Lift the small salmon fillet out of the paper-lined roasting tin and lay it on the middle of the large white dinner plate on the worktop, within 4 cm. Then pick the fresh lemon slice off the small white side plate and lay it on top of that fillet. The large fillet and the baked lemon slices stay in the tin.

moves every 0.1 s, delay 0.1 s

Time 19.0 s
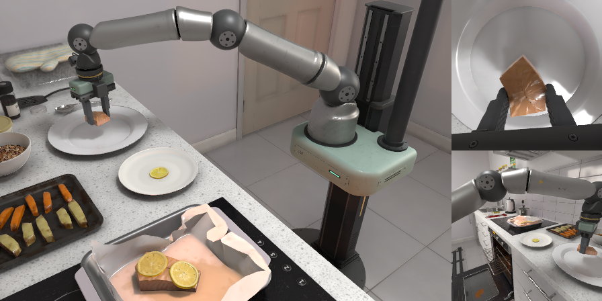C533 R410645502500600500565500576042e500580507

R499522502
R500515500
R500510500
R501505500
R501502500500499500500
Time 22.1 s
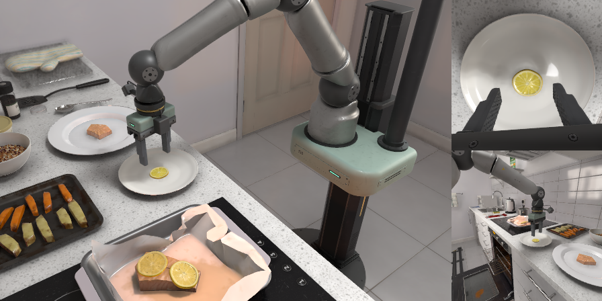C533 R457644456500600500564500577063e534550488

hold
hold
hold
R500505500
R500510500
R499517501
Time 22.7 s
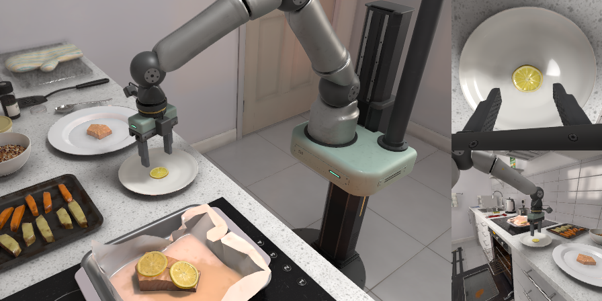C533 R458645455500600500564500577063e535550488

R499522501
R500521500
R500515500
R500509500
R500505500
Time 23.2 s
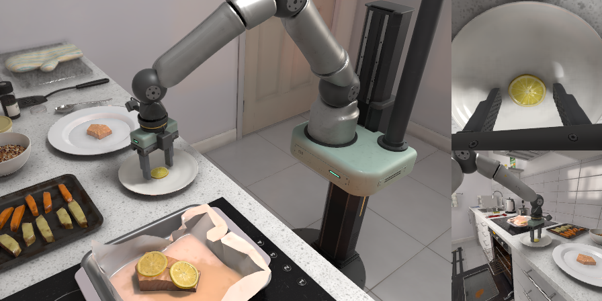C533 R458654456500600500564500577063e532553486

R500503500
R500503500500500500497
hold
hold
R500503500500500500497
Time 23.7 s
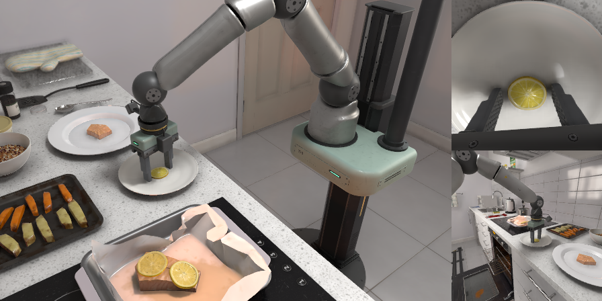C533 R458655455500600500564500577060e531553486

hold
R500503500500500500497
hold
R500503500500500500497
hold
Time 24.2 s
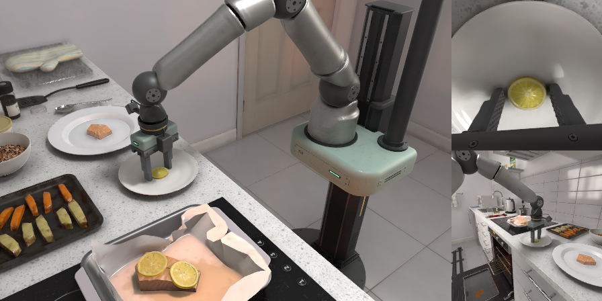C533 R458655456500600500564500577055e531553486

R500503500500500500497
hold
R500503500500500500497
hold
R500503500500500500497
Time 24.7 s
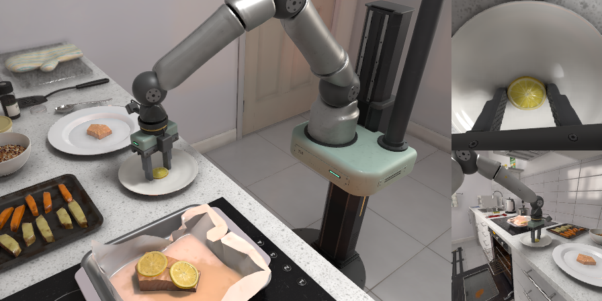C533 R458655456500600500564500577050e531553486

hold
R500503500500500500497
hold
R500503500500500500497
hold
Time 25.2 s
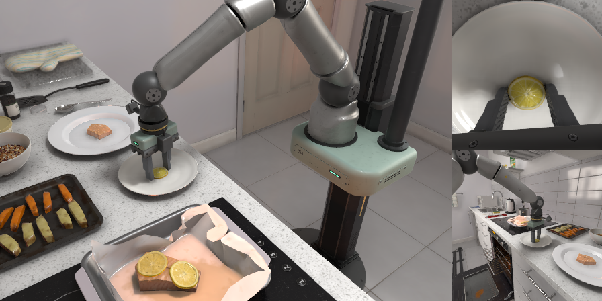C533 R458655456500600500564500577046e531553486

R500503500500500500497
hold
R500503500500500500497
hold
R500503500500500500497
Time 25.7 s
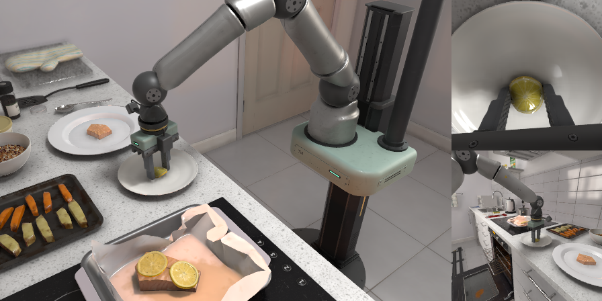C533 R458655456500600500564500577040e531553486

hold
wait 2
R500500500
R499495500
R498486502
R498483502
